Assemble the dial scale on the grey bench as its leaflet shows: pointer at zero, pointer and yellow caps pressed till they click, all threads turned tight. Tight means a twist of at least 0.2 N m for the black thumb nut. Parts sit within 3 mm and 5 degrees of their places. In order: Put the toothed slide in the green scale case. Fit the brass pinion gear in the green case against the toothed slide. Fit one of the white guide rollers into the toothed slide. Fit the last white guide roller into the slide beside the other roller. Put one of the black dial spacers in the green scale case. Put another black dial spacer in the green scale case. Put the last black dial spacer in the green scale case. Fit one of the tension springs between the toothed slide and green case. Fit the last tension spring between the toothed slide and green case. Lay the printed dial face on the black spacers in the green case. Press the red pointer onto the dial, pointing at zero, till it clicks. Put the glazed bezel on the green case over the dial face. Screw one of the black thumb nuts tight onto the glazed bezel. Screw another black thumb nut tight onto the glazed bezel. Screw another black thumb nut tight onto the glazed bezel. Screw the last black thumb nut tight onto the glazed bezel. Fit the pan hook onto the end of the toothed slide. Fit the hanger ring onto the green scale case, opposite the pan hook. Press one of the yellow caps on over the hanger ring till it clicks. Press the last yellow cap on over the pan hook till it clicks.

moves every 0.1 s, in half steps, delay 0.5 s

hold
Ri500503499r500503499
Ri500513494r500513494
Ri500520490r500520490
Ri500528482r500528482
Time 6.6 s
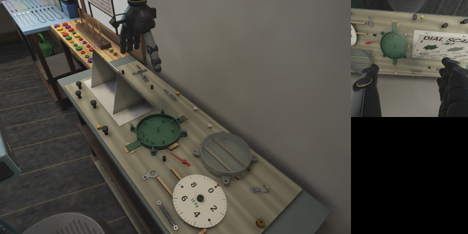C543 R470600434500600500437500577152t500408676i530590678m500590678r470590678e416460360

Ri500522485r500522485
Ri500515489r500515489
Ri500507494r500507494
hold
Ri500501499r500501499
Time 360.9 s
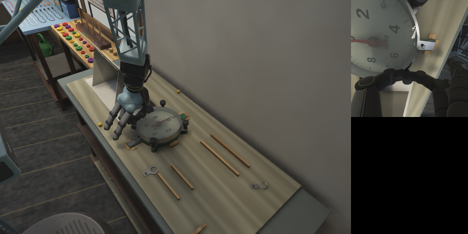C543 R457662413485599505427493432000t500481657i530598675m500499655r470601674e466496348

R484504508t500511494i500509496m500494496r500507496
Rt500500499i500520489m500513503r500518488
Rt500493502i500522486m500524505r500519487
R484502508t500492501i500520486m500527506r500515490
Rt500491501i500514489m500523505r500511491
Rt500493501m500508501
Rt500495501m500501500
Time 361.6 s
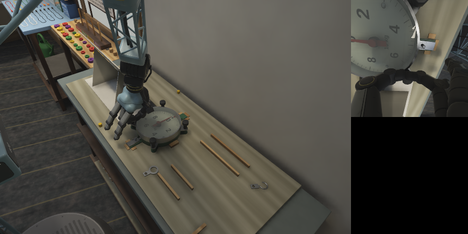C543 R457662413485599505427492432000t500481657i530603673m500500654r470606671e466496348

Rr500504496
R498502499t500498502m500498500
R500502500t500499502
Rt500500502
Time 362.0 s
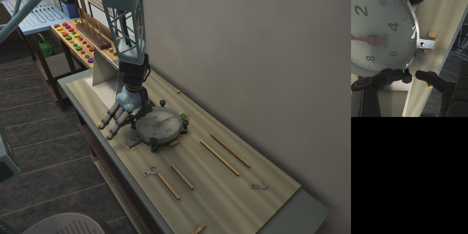C543 R456662414485599505427492432030t500473657i530623658m500527660r470622660e466495350

Rt500501502
R501506498
R498508499499498502500t500499501m500498500r500503497
Rt500499500m500495500
hold
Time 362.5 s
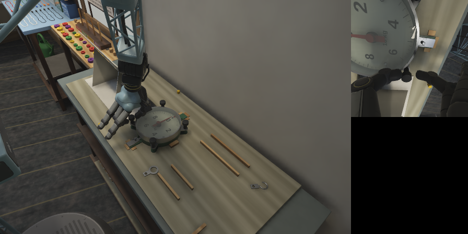C543 R455662414485599505428492432030t500471658i530625657m500524660r470622659e466495350

Rm500495500
Rm500495500
Rm500495500
Rm500495500
Rm500495500
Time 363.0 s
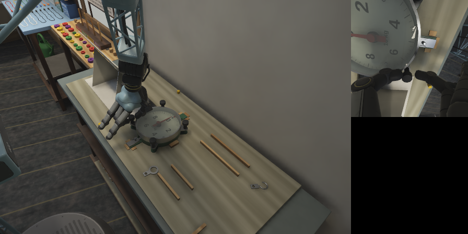C543 R456663414485599505428493431025t500472657i530625657m500521660r470621660e466496350

Rm500495500
Rm500495500
Rt500507499i500497502m500492495r500502498
Rt500513496i500493506m500483489r500498501
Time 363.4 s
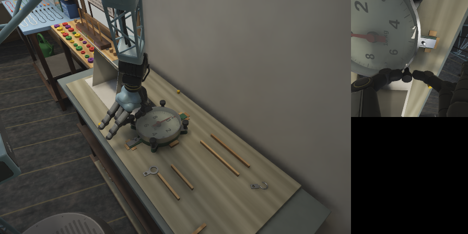C543 R455663414485599505428493431020t500472656i530625657m500515660r470621660e466496350

Rt500518493i500493506m500476483r500495504
Ri500492506r500493505
Rt500518493i500492506m500474482r500495504
R498508499i500492506r500497502
Ri500492505m500473481r500499500
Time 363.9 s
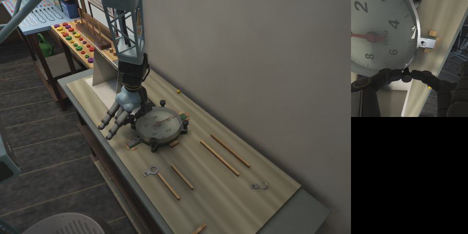C543 R455663414485599505428492431017t500472657i530622659m500513661r470619662e466496350

Ri500492505r500499500
Ri500492505r500496502
R496510498i500492505r500493504
Ri500492504r500492504
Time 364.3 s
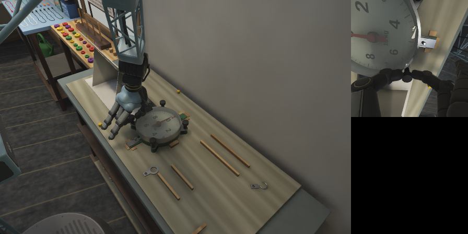C543 R456663414485599505428493431017t500473657i530614666m500514661r470609670e466496350

hold
Ri500496502r500495502
Ri500496501r500495502
hold
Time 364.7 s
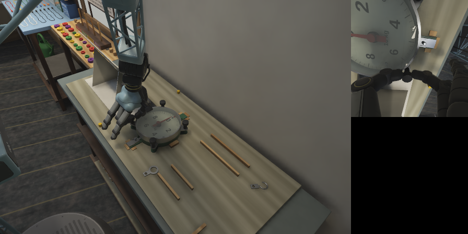C543 R456663414485599505428493431017t500473657i530603672m500514661r470605671e466496350

hold
R496510498499526502500
R496510498499552502500
R496510498497564501500
R497510501497566501500
R497510503500568500500
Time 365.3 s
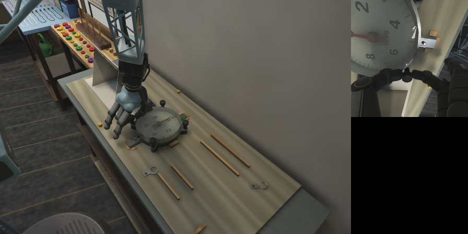C543 R456663414485599505428493431017t500473657i530594676m500514661r470596675e466496350

R498508506500568500500
R497504512500566500500t500512496m500483491r500499501
R499502513500566500500
R501502513500568500500m500485493
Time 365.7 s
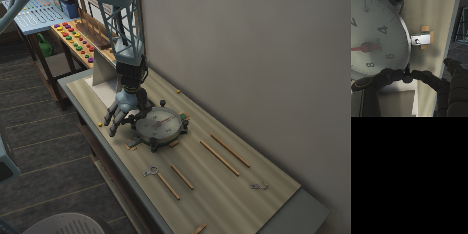C543 R455663413487599509409492460013t500476656i530594676m500513661r470596676e460491355

R501504513500564500500t500512496m500483491
R503504514498540499500t500512495
Rm500483490
Rt500513494
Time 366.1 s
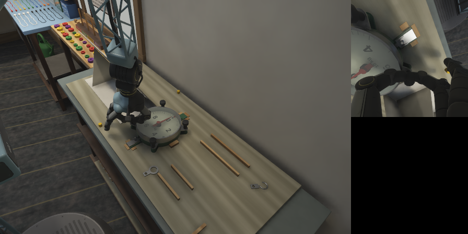C543 R455663413493599514401492506000t500483654i530594676m500501654r470595676e452486365

R501502503500500500500
hold
Rm500484489
Rt500511493
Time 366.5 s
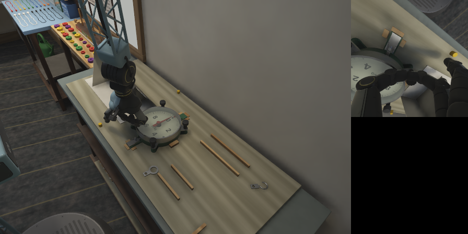C543 R454663412499599516409492541000t500484655i530594676m500501655r470595677e446484371

Rm500485488
Rt500510493
R502500505t500507495i500504499m500490492r500504498
R503496503t500497499i500513494m500506499r500516491
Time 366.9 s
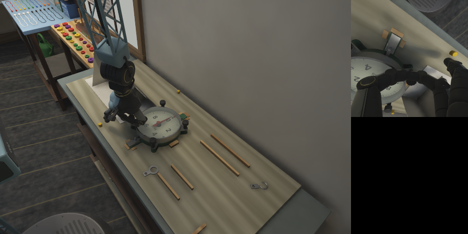C543 R454663412499599516409492541000t500484656i530594676m500501656r470595677e446483371

Rt500487502i500520489m500522504r500520488
Rt500484503i500526483m500527505r500525483
R500498506t500488503i500518487m500527507
Rt500494501i500511491m500519504r500511491
Rt500498502m500504501
Rt500500502i500505496m500497500
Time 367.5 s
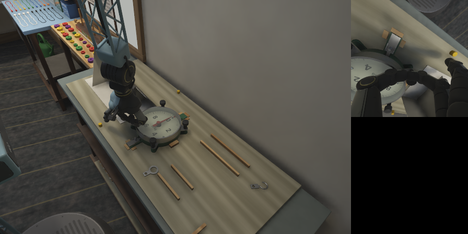C543 R454663412498599516409492541000t500483655i530602673m500503655r470603672e446483370

Rt500502502m500494499
Rt500503502
Ri500501499
Rt500503501m500498500
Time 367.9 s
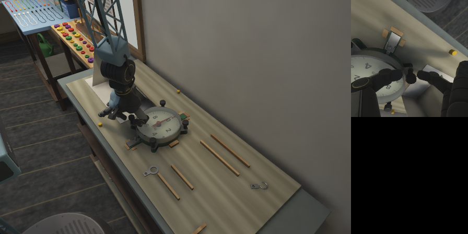C543 R454662413499599516409492541037t500471657i530621661m500531661r470624658e446483371

Rt500502501
R502500501501484503500
R505496504500460504500m500499500e539512453
R508492508501442507500e550518436
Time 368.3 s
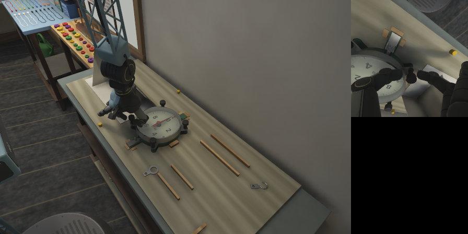C543 R454662413499599516409492541030t500473658i530625657m500526660r470625657e445483371

R505490509502440505500t500499500e549520438
R502494505501462498500t500499499e515506480
R501502503501488487500e472490536
R496506505499502487500t500499499
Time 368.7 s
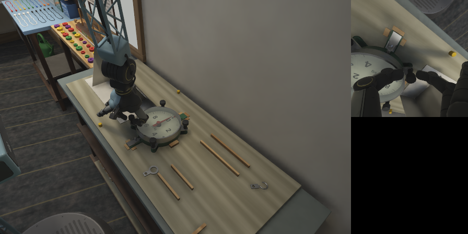C543 R454662413497599516406492533026t500475659i530625657m500525660r470625656e447483369

R498506506
R509504495
R521502485e515504480
R522500489501500498500e516504476
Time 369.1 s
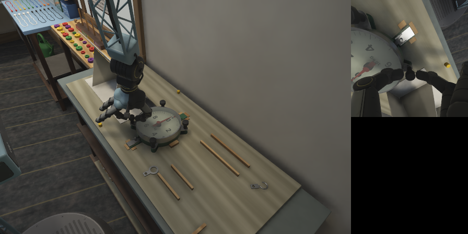C543 R455661414493599514400493500026t500475658i530625657m500524660r470625656e452485363

R509500504e507504494
R503500519m500497499e501504509
R506500528m500496499e500506511
R512498533m500496499e503508508
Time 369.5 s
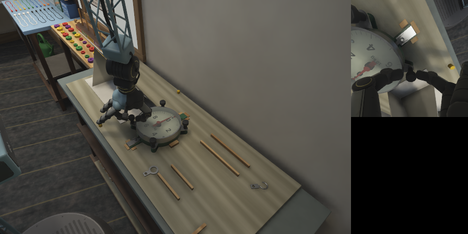C543 R456662414496599513400496502027t500474658i530625657m500525660r470625656e449484368

R519498538m500495499e507508505
R501500546m500492499e493504523
R458502554m500489498e464494556
R445502527500504500500m500485496e457488556
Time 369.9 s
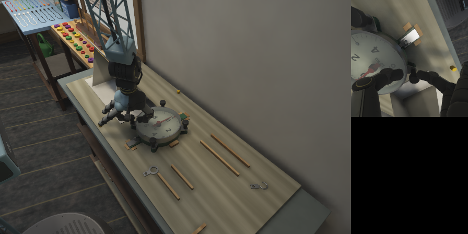C543 R458662413497599513400496501030t500474658i530625657m500527660r470625656e451485365

R470498494m500493497
R501500472m500501500
R506502464t500506498m500504501
R500500463t500506498
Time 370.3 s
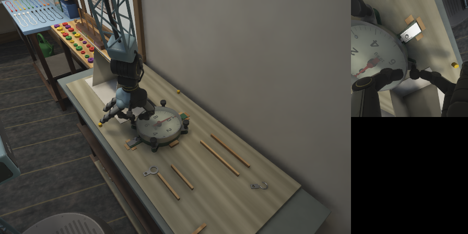C543 R456662420497599514400497500029t500474658i530625657m500526661r470625656e449486369

R492500466t500505498
R484500470t500505498
R477500477t500502499
R498498484t500499500
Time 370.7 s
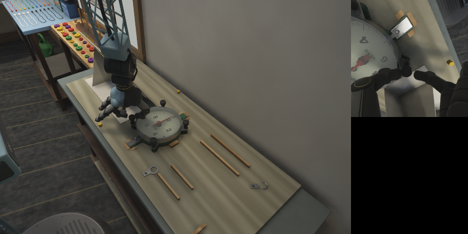C543 R454662417497599514400496501027t500471659i530625657m500522659r470625656e448484370

R544500488
R564500498
R539500516
R506500528
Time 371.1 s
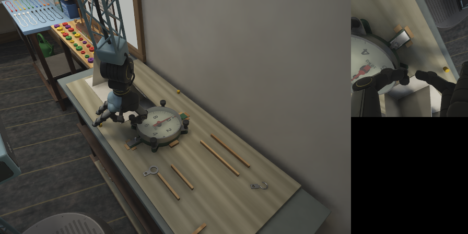C543 R451662411497599514400496502025t500475657i530625657m500524660r470625656e447483368

R492500529
R497500523
R506498528
R510498532m500501501
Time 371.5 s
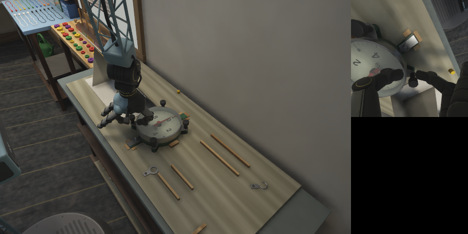C543 R459662410496599514400496502026t500474657i530625657m500524660r470625656e452485363

R517498537
R498500547
R457500556m500497501
R443500554
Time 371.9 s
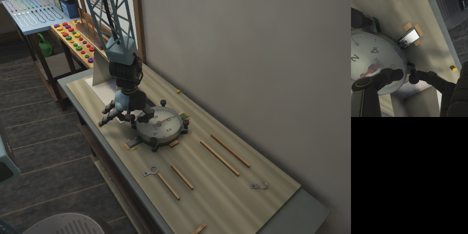C543 R458662413496599513400496501026t500474657i530625657m500524659r470625656e452485365

R467496538
R494502482
R509500463t500506499
R504500460t500506499
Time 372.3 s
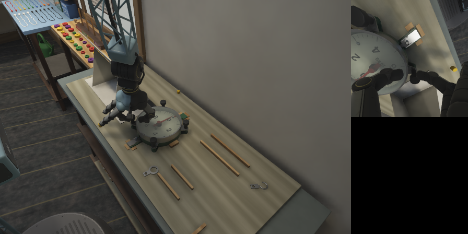C543 R456663414496599513400496500023t500474657i530625657m500521658r470625656e451486366

R493500465t500506499
R485500468t500505498
R475500477t500502499
R497498486t500499500
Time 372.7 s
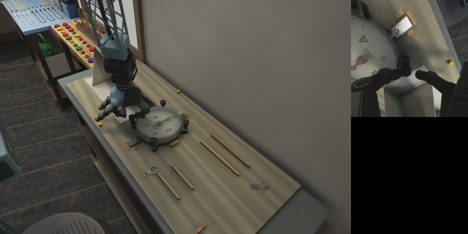C543 R454662417497599514400496501030t500471659i530625657m500524661r470625656e448484370

R543498490
R556502501499500502500
R520512526501500509500t500499500
R485512537501500509500
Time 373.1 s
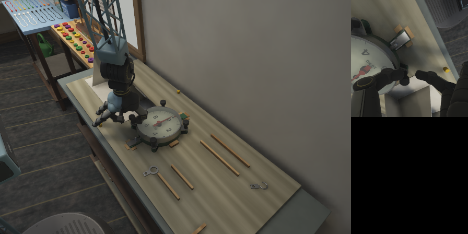C543 R451662410497599514400496502024t500476657i530625657m500524661r470625656e447483369

R484508524
Rt500498502
R497506501
Rt500497503
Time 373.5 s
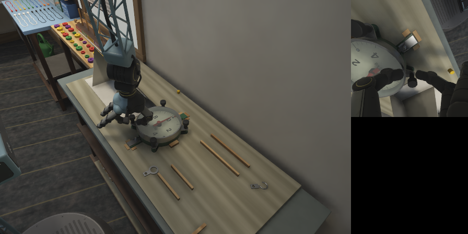C543 R457663411494599514400494501025t500475657i530625657m500524661r470625656e454486362

Rt500497504
Rt500497504
R499506502499476502500t500496504
R499506502499438502500t500496504e547532455
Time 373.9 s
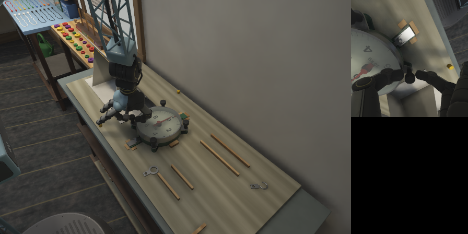C543 R455663414493599514400493502025t500475656i530625657m500524661r470625656e454487363

R502508501501408503500t500496504
R502508501501398503500
R501508503501414503500t500498502m500496499
R496508505501452503500t500499501m500494499
hold
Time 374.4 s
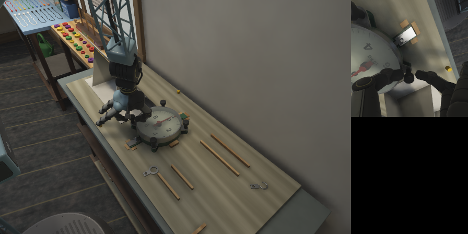C543 R455663414491599511402493482025t500475657i530625657m500524661r470625656e457489359

Rm500495500
Rm500495500
hold
Rm500495500
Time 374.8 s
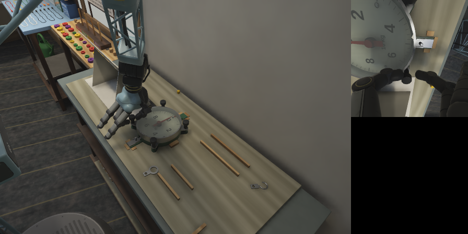C543 R457663413486599505427493432023t500474657i530625657m500521660r470625656e467497347

Rm500495500
Rm500495500
Rm500495500
Rt500500502m500498500
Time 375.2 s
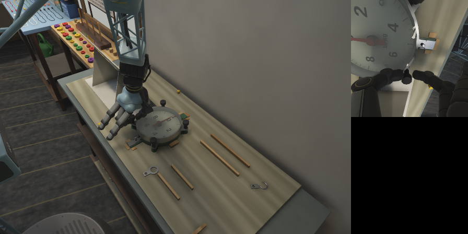C543 R457663414485599505427493432017t500474656i530625657m500515660r470625656e468497347

Rt500504500i500498502m500496497r500498502
Rt500510498i500495505m500488492r500495505
Rt500515494i500493506m500479485r500493506
R490506504t500516494i500492507m500477484r500493506
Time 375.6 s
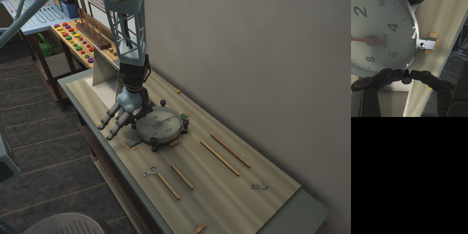C543 R457663413485599506427493432012t500474656i530625657m500510660r470625656e468497347

Ri500492506r500492506
Ri500492506r500492506
Ri500492506r500492506
Ri500492505r500492505
Ri500494504r500492505
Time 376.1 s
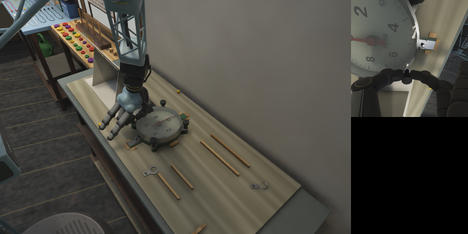C543 R457663414485599506427493432011t500476656i530620661m500510660r470620661e468497347

Ri500497502r500493504
R488508504i500496502r500493504
Ri500497501r500494503
hold
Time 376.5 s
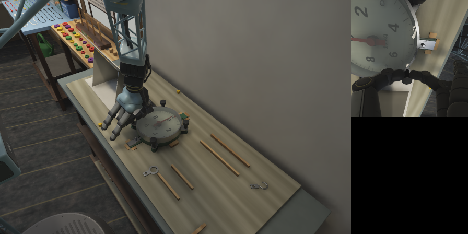C543 R457663414485599506427493432010t500476656i530611668m500510660r470611668e468497347

Ri500497502r500496502
Ri500494503r500496502
hold
Ri500498501
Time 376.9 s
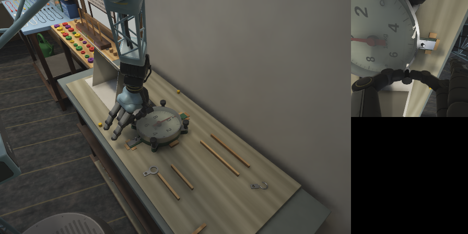C543 R457663414485599506427493432010t500476656i530604672m500510660r470602673e468497347

Ri500498501r500498500
Rt500508497i500499500m500487492r500499500
R487504505t500501500i500499500m500498500r500501500
Rt500499500i500501500m500501500
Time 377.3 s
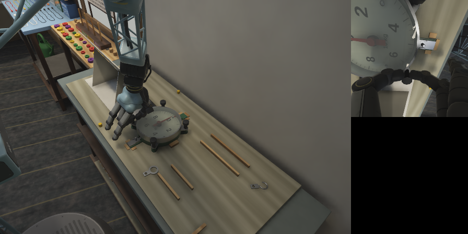C543 R457663414485599506427493432010t500476656i530599675m500510660r470597675e468497347

Rr500501500
R489502506t500499500m500502500
Rt500498500m500502500
Rt500495500m500505500
Rt500492501i500512493m500512500r500514492
Rt500493502i500514492m500513500r500517490
Rt500494503i500521486m500509500r500516490
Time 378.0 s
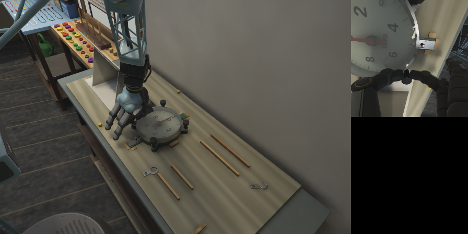C543 R457663413485599505427493432012t500475656i530598675m500510660r470597676e468497347

Rt500495504i500515489r500515489
Ri500510491r500512490
Ri500505496r500510492
R500506500i500505496
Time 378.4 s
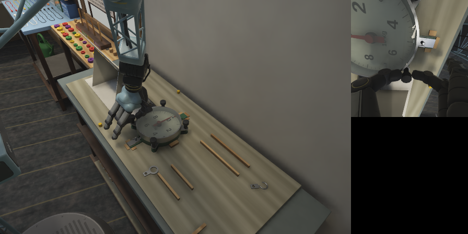C543 R455663414485599505427492432027t500469656i530607671m500520660r470606671e468497347

R500510500497498501500
Rt500504502m500497500
R498510499t500505502i500502498m500495500
Rt500505501m500495500
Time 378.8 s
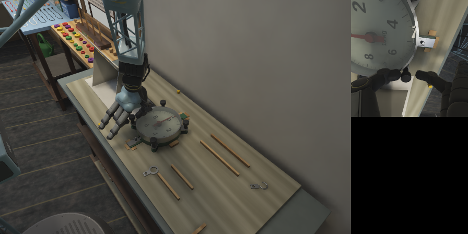C543 R455662414485599505427493432033t500468657i530619662m500524660r470622659e468497347

Rt500504501m500495500
Rt500500501m500495500
Rt500498501m500495500
Rm500495500
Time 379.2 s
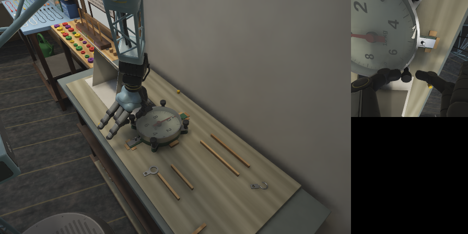C543 R456663415485599505428493431028t500471657i530624657m500522660r470625657e467497348

Rm500495500
Rt500499502m500495500
Rm500495500
Rt500506500i500498502m500493495r500498502
